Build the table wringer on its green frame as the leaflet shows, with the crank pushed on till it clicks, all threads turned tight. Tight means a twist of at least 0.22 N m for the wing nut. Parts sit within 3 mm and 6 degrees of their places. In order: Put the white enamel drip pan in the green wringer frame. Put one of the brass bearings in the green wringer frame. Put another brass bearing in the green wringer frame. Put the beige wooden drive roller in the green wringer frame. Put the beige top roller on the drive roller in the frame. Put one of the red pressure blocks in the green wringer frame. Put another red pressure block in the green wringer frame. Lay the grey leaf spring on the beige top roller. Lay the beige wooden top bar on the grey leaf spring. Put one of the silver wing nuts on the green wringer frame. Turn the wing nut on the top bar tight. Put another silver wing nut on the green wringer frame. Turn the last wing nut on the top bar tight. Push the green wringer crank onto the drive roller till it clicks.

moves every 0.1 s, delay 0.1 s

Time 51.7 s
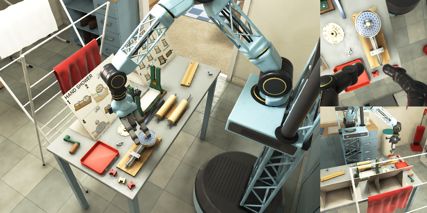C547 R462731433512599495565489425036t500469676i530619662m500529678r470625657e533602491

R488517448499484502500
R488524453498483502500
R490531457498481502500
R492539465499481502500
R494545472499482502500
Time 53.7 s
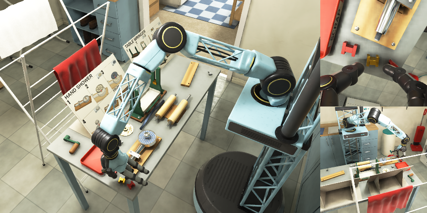C547 R454775399510599498598490483036t500469676i530619662m500529678r470625657e509639472

R500509500
R500508500
R500505500
R500502500
R499502501
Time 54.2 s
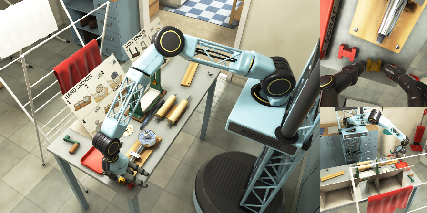C547 R454780399510599498598490483036t500469676i530619662m500529678r470625657e507642472

R497502501
R496502501
R496501501
R498503501
R499506500
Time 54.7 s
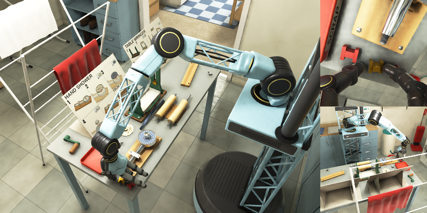C547 R452781400510599498598490483037t500469676i530619662m500529678r470625657e507644471

R500506500m500499499
R501503500
hold
R501503500
Rt500499501
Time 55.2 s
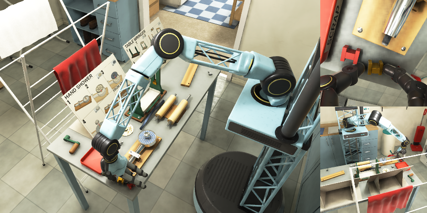C547 R452783400509600498598491483035t500470675i530619662m500528678r470625657e507644471

hold
Rm500500501
R502502500500500501500t500499502
R502500499501500504500
R502500499501501504500t500500501m500497499
R502500500501503502500t500501500i500505496m500498500
R501500501
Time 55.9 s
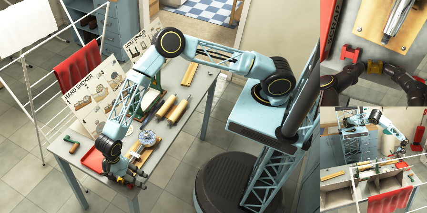C547 R453783399504600499598496481035t500470677i530619662m500527678r470625657e508641469

R501500500500501500500t500502499i500505496
Ri500504496
Rt500504500i500502498m500497500
Rt500505500m500494500
Rt500505500
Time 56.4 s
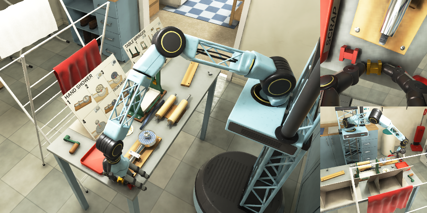C547 R453783399504600500598496480031t500472676i530624658m500526678r470625657e508641469

Rt500505500m500499500
Rt500503499i500499501m500494498r500499501
Rt500506498i500494505m500488496r500495504
Rt500509496i500493506m500483493r500493506
Ri500492506m500484494r500493506
Rt500510496i500492506m500484494r500492506
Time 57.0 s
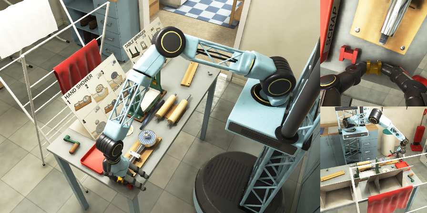C547 R453783399504600500598496480024t500475676i530619662m500523678r470620661e508641469

Rt500510497i500492506m500484495r500492506
Ri500492505r500492506
Ri500492505r500492505
Ri500492505r500492505
R500495501500501500500i500492505
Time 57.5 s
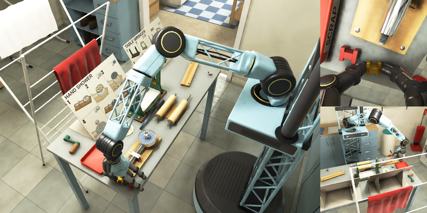C547 R453783399504600500598496480024t500475676i530606671m500522678r470606671e508641469

R500483501500504500500i500492505r500494504
R500470500500508500500
R500457500500513500500
R500450501500516500500i500499500r500500499
R501449504500518500500
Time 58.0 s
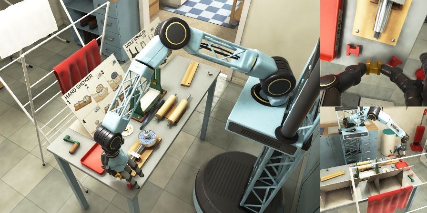C547 R453768400503600499594497465024t500475676i530598675m500522678r470601674e511632470

R501452509501518500500r500501499
R502457516501518500500i500498501r500496502
R503463525500519500500
R504470535500519499500
R504476542500518499500
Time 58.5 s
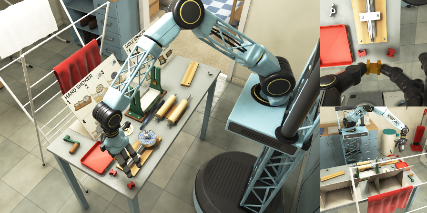C547 R454745408502600498576498435024t500475676i530596676m500522678r470598675e522613474

R505481548500518500500i500499500r500498501
R506483551500518500500
R506484552500518499500
R505484552500519499500
R506484552500519499500
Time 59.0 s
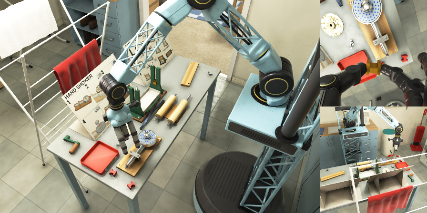C547 R457735435501600497549497413024t500475676i530595676m500522678r470596676e534600486

R506483551500518500500
R506484552501518500500e521486520
R505485552501518499500e521487519
R506485552500518499500
R506484552500519500500
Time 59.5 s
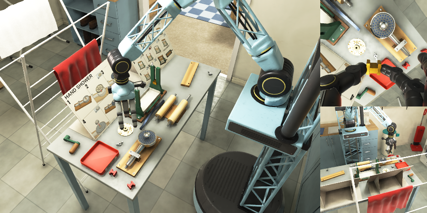C547 R460726466500600497512497401024t500475676i530595676m500522678r470596676e549589499

R506483551500519500500
R506484552500518499500
R505484552500518499500
R505485551500518500500
R506487549500518500500
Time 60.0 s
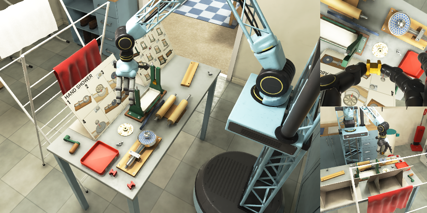C547 R463718491499600496480496402024t500475676i530595676m500522678r470596676e558585504

R505494543500518499500
R503509528500516499500
R501522511500512500500
R500524502500508500500
R500519500
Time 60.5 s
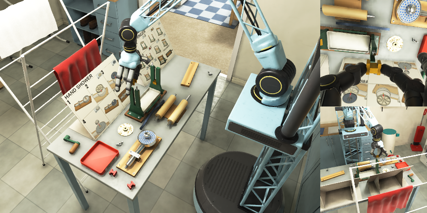C547 R465722507499600496454496412024t500475676i530595676m500522678r470596676e560585509

R501514501501501500500
R501511500
R500507499
R500504500
hold
